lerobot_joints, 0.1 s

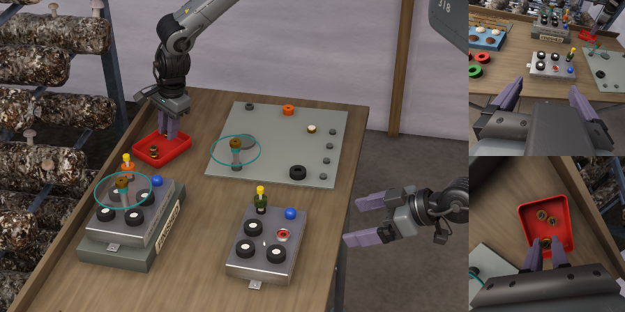R joints 62 51 -104 49 -43 3 -114, 509 -565 60, 14 -8 -99, 45 -88 14, 21. L joints 23 41 -109 120 52 -30 22, 277 11 162, 66 -56 -50, -64 -77 0, 94. Torso joints 638. Base. Camera 798 893 1111, -24 -75 -61, -94 33 -5
{"right_j1.pos": 62.0, "right_j2.pos": 51.1, "right_j3.pos": -103.8, "right_j4.pos": 48.8, "right_j5.pos": -43.3, "right_j6.pos": 3.4, "right_j7.pos": -113.6, "right_grip.pos": 23, "left_j1.pos": 22.7, "left_j2.pos": 41.3, "left_j3.pos": -108.7, "left_j4.pos": 119.5, "left_j5.pos": 52.0, "left_j6.pos": -30.0, "left_j7.pos": 21.5, "left_grip.pos": 100, "t1.pos": 638.5, "forward.pos": 0.0, "left.pos": 0.0, "turn_left.pos": 0.0}

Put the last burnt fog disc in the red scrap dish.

{"right_j1.pos": 61.6, "right_j2.pos": 50.7, "right_j3.pos": -103.9, "right_j4.pos": 48.1, "right_j5.pos": -43.0, "right_j6.pos": 3.6, "right_j7.pos": -113.6, "right_grip.pos": 0, "left_j1.pos": 22.7, "left_j2.pos": 41.3, "left_j3.pos": -108.7, "left_j4.pos": 119.6, "left_j5.pos": 52.0, "left_j6.pos": -30.0, "left_j7.pos": 21.5, "left_grip.pos": 100, "t1.pos": 638.4, "forward.pos": -0.1, "left.pos": 0.1, "turn_left.pos": 0.0}
